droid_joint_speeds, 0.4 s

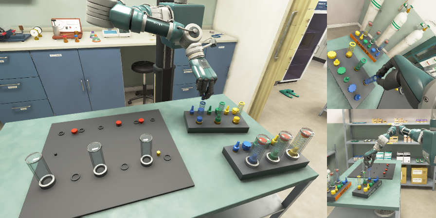R joints 110 56 -115 127 53 -64 80, 508 -143 172, 5 0 -100, 100 3 5, 4, tips 14 34 124, 23 51 126, 7 56 125, -9 41 61, -21 40 55. Torso joints 735. Base. Camera 952 -562 501, -72 39 -57, 45 89 4

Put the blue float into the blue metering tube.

[-0.07, -0.02, -0.01, -0.01, -0.09, 0.02, 0.05, 1.00, 0.004, 0.002, 0.001, 0.000, 0.000, 0.000, 0.000, 0.000, 0.000, -0.002, 0.002, -0.002, 0.000, 0.000, 0.000, 0.000, 0.000, 0.000, 0.000]
